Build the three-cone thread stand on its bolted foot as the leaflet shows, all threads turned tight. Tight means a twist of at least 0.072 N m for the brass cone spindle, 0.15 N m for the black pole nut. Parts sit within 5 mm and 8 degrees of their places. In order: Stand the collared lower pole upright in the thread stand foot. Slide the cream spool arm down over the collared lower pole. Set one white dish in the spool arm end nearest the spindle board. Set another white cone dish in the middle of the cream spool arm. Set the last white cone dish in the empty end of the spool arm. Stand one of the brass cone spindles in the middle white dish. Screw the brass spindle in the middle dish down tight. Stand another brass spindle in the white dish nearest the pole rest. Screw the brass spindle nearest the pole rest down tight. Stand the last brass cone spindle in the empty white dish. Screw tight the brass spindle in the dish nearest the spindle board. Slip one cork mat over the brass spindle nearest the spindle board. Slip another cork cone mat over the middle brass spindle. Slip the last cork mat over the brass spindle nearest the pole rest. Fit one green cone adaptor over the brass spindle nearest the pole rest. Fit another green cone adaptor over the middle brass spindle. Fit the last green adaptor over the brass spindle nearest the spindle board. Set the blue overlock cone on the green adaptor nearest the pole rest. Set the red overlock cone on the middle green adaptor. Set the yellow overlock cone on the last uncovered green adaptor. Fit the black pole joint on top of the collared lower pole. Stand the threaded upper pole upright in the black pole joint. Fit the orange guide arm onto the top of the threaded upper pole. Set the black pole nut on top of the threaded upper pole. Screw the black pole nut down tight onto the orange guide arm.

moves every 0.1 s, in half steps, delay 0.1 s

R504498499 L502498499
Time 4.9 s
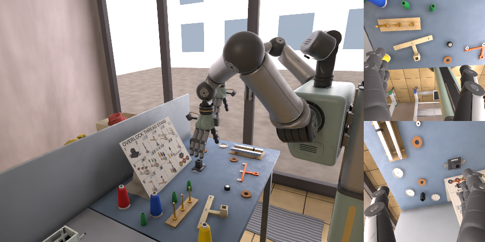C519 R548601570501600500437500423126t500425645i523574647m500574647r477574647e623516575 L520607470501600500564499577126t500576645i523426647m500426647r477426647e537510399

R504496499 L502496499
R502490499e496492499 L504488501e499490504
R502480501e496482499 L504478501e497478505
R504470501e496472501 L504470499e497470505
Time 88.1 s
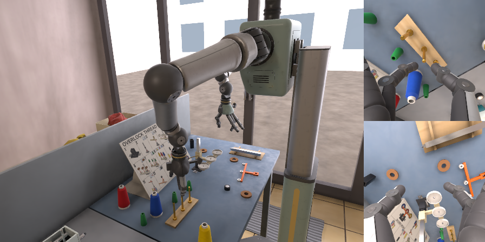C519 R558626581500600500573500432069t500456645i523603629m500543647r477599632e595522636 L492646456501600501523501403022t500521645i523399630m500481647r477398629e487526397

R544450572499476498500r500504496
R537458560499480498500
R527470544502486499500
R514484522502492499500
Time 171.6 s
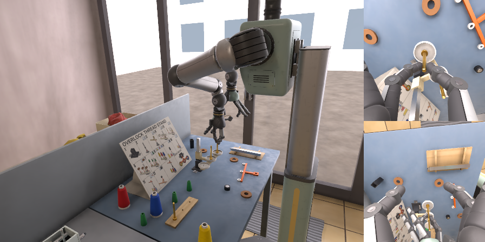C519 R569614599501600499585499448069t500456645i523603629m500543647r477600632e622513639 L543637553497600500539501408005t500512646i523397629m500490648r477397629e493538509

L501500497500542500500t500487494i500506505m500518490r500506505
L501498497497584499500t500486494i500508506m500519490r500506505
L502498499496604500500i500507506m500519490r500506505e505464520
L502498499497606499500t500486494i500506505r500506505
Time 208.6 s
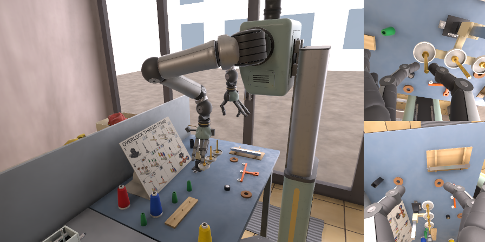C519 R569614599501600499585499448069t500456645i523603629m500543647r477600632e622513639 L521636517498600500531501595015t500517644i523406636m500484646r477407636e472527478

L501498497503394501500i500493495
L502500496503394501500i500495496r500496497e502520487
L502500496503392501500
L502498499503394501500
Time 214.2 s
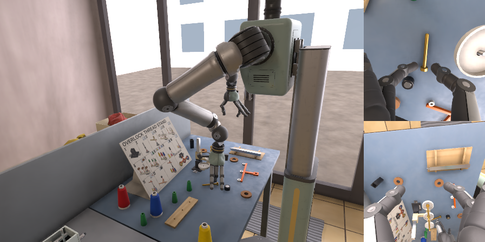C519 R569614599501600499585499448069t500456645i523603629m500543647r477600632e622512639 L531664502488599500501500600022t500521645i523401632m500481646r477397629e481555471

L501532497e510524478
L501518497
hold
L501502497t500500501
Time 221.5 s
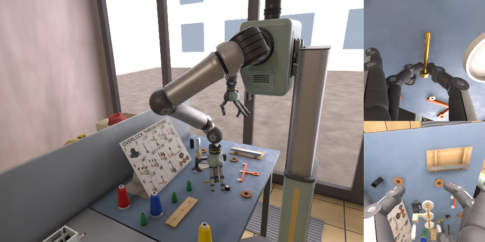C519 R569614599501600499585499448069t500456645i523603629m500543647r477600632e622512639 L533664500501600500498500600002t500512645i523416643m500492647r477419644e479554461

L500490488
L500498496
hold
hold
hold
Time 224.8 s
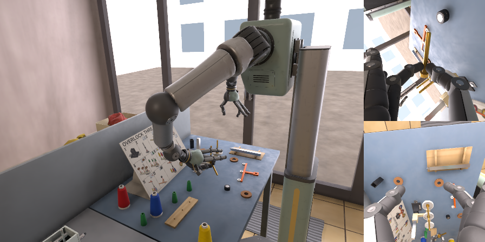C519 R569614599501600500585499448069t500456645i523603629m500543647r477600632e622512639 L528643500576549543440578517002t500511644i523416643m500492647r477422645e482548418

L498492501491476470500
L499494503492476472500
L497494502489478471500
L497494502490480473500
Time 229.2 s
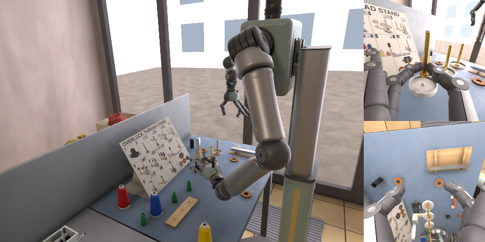C519 R569614599501600499585499448069t500456645i523603629m500543647r477600632e622512639 L520644516474486595596500527001t500511644i523416643m500492647r477422645e563584407

L502512499496500498500
L502514499496500498500
L500514500494500499500
hold
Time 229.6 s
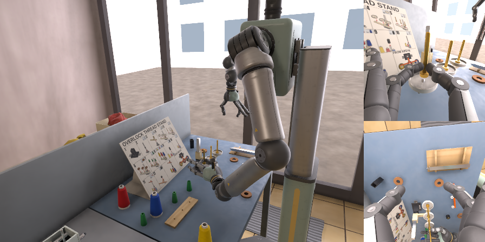C519 R569614599501600500585499448069t500456645i523603629m500543647r477600632e622512639 L520647516473489596596500527001t500511644i523416643m500492647r477422645e563585408

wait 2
L501500497
L499502498501500502500
L499504498
L502506499
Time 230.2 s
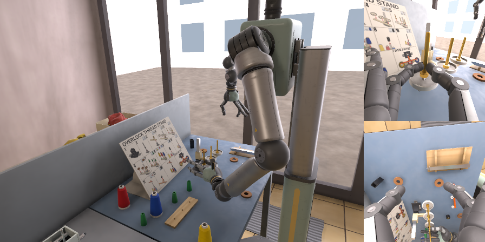C519 R569614599501600500585499448069t500456645i523603629m500543647r477600632e622512639 L520648516473490596596500527001t500511644i523416643m500492647r477422645e562585408

L502506499
L502504499
L502502499
L500504500
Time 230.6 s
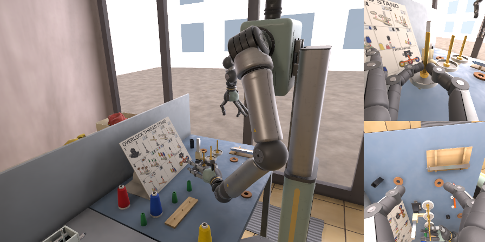C519 R569614599501600500585499448069t500456645i523603629m500543647r477600632e622512639 L520649516473490596596501527001t500511644i523416643m500492646r477422645e562585409

L500504500
L502498499
hold
hold
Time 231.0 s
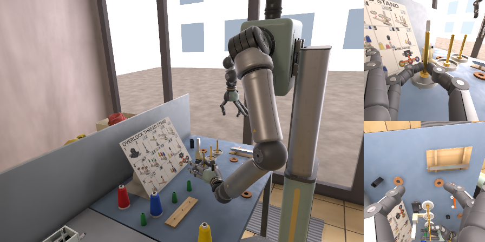C519 R569614599501600500585499448069t500456645i523603629m500543647r477600632e622512639 L520649516473489596596501527001t500511644i523416643m500492646r477422645e562586409

hold
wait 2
L500500500500502500500
L498500501500512500500
L496500500500524500500
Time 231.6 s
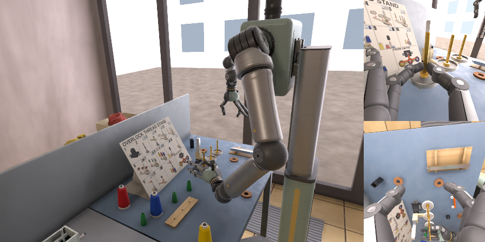C519 R569614599501600500585499448069t500456645i523603629m500543647r477600632e622512639 L520649516474490596596501526001t500511644i523416643m500492646r477422645e561586409

L493500500498532501500
L493500500498534501500
L491500501501534502500
L491498501501532502500
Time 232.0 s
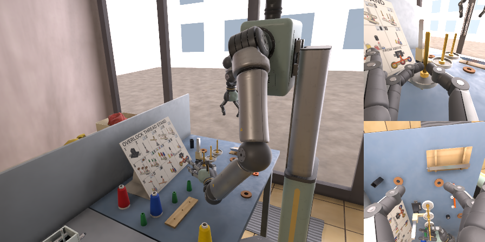C519 R569614599501600500585499448069t500456645i523603629m500543647r477600632e622512639 L519649516494490599600501506001t500512644i523416643m500493646r477422645e547585408

L492498502498532501500
L494498501498532501500
L494498501498522501500
hold
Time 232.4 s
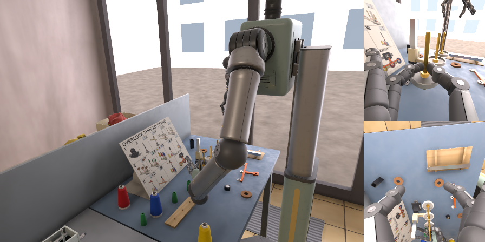C519 R569614599501600500585499448069t500456645i523603629m500543647r477600632e622512639 L519649516518490598598502482001t500512645i523416643m500493646r477422645e530584411

L501500502500502500500m500514494
hold
hold
L503496501
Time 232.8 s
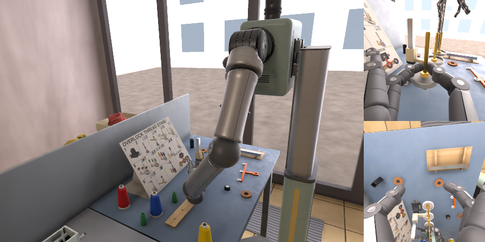C519 R569614599501600500585499448069t500456645i523603629m500543647r477600632e622512639 L518650516522490597598502478001t500512645i523416643m500493646r477422645e528583412

L503494501
L503494501
L503494501
hold
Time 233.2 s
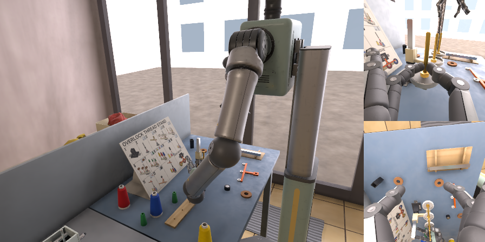C519 R569614599501600500585499448069t500456645i523603629m500543647r477600632e622512639 L519649516522491597598502478001t500512645i523416643m500493646r477422645e528583411

L500496500
hold
hold
Lt500492497i500496498m500510495
L500500500t500497499i500499499m500504499
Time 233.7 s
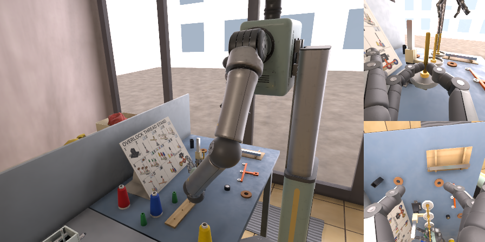C519 R569614599501600500585499448069t500456645i523603629m500543647r477600632e622512639 L519649516522491597598502478001t500512645i523416643m500493646r477422645e528583411

Lt500501500i500501500m500499500
Li500501501
Lt500501500i500503502m500499500
L501498494m500499500
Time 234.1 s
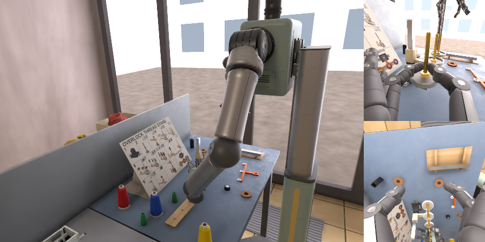C519 R569614599501600500585499448069t500456645i523603629m500543647r477600632e622512639 L519649516522490597598502478004t500514645i523416643m500492646r477422645e528583412

L495490473t500503500i500497498m500495500r500495498
L491482451501504502500t500507500i500490494m500491500r500489494
L493472458502516508500r500486492
L494462475504526514500t500504500i500490493m500494500r500486492
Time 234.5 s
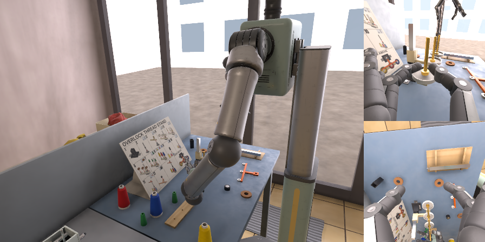C519 R569614599501600500585499448069t500456645i523603629m500543647r477600632e622512639 L518646510524490597597503476014t500518645i523412640m500486646r477416642e527581408

L494458490504530518500t500501500i500492494r500488492
L498460497503532520500t500499500i500492494r500490492
L499464498503534520500i500493494r500495496
L499468498504532521500i500495495
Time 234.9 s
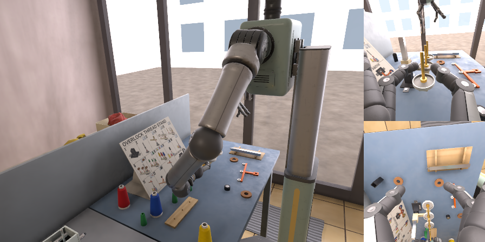C519 R569614599501600500585499448069t500456645i523603629m500543647r477600632e622512639 L517638507546493588588517455020t500520645i523402633m500482646r477403634e513573407

L499470498502530522500
L502472499502530522500i500496496r500496496
L503474501501530525500i500496496
L502476503502530527500i500496496
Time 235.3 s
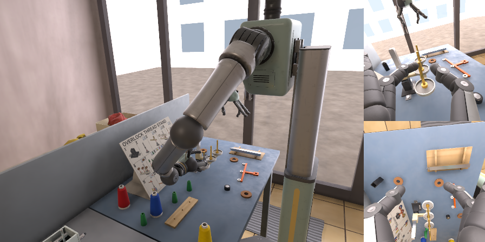C519 R569614599501600500585499448069t500456645i523603629m500543647r477600632e622512639 L517632507566501575571532437020t500520645i523402633m500482646r477400631e500566411

L502480503502530527500
L503482505501528525500r500497498
L503482505502526527500
L505482504502526527500i500496496r500496497
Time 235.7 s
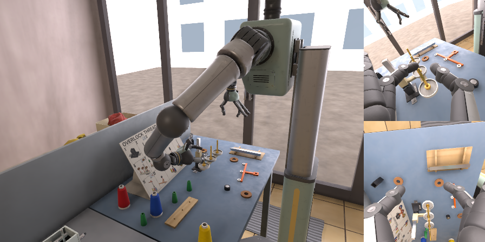C519 R569614599501600500585499448069t500456645i523603629m500543647r477600632e622512639 L518629507579515560549545425020t500520645i523402633m500482646r477400631e490559417

L505484504501526528500r500498498
L503486505501526528500
L504488507502526529500i500493494
L504490507502526529500r500498498
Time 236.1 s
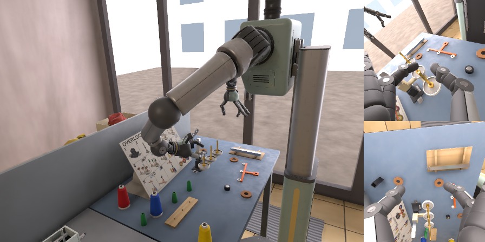C519 R569614599501600500585499448069t500456645i523603629m500543647r477600632e622512639 L518626508584531545523554419020t500520645i523402633m500482646r477399631e484553421

L506490506502524529500i500496496r500497497e476472522
L506492506503524528500
L504492507503524528500
L507492507502524529500i500497497
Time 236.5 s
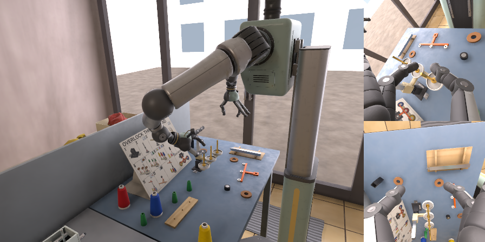C519 R569614599501600500585499448069t500456645i523603629m500543647r477600632e622512639 L519625509582549530496558418020t500520645i523400632m500482646r477400631e479547425

L507494507503522531500i500496496
L505496509503522531500i500496496
L504496507502522529500
L506498506502522529500
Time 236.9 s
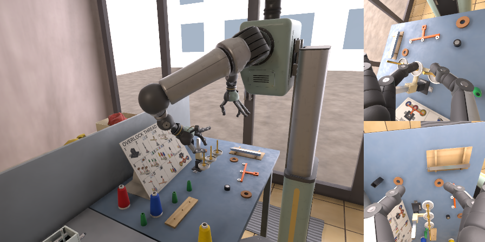C519 R569614599501600500585499448069t500456645i523603629m500543647r477600632e622512639 L520624511573566518469555423020t500520645i523401632m500482646r477400631e476543430

L507498507503522531500
L506500506503524531500
L504500507503522531500i500496496
L505500509503522531500
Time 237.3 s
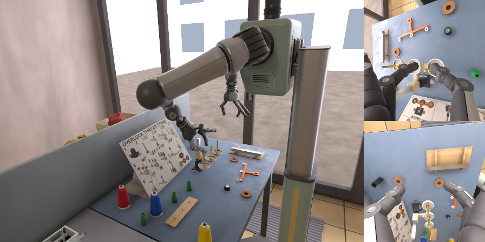C519 R569614599501600500585499448069t500456645i523603629m500543647r477600632e622512639 L521625512558581509444547431020t500520645i523401633m500482646r477400631e473541436

L507502507503522531500
L506504506500522531500i500496496
L504504507500522531500
L505504509503522531500e489476558
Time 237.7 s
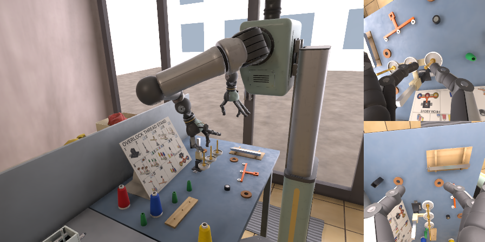C519 R569614599501600500585499448069t500456645i523603629m500543647r477600632e622512639 L521626514538592502425532443020t500520645i523402633m500482646r477400631e471540444

L505506509503522531500i500496496e488464568
L502506508503522531500e491458576
L504506507502522529500e497464579
L504506507502520529500e504468582
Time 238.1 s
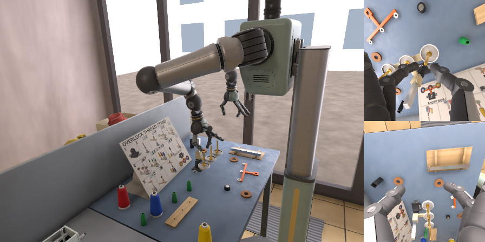C519 R569614599501600500585499448069t500456645i523603629m500543647r477600632e622512639 L521628516516599499411514457020t500520645i523402633m500482646r477400631e469533458

L504506507501518525500i500496496e507476573
L503504505500514519500e510480562
L503502501499506510500
L501500497i500493494
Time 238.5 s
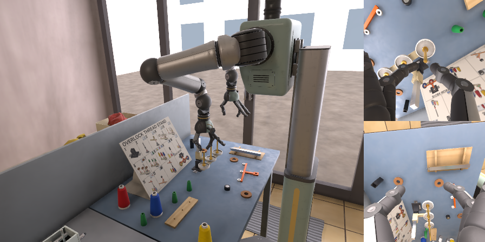C519 R569614599501600499585499448069t500456645i523603629m500543647r477600632e622512639 L521629518499600499405499468020t500520645i523402633m500482646r477400631e471528474

hold
L500498496i500496496
hold
hold
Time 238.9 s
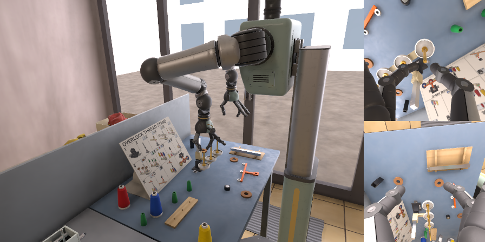C519 R569614599501600500585499448069t500456645i523603629m500543647r477600632e622512639 L521629517499600499405498468020t500520645i523398630m500482646r477400631e471527475

L501514494503502501500i500497497
L500528493504502500500i500496496
L500532493i500496496
L499526494
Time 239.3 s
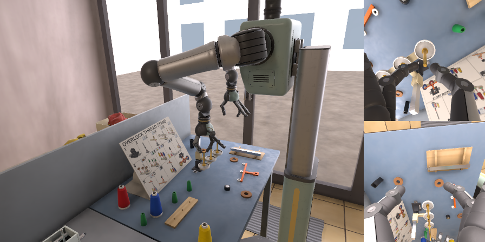C519 R569614599501600499585499448069t500456645i523603629m500543647r477600632e622512639 L521633517499600500405499469020t500520645i523401632m500482646r477400631e471530474

L500516496
hold
hold
Li500496496
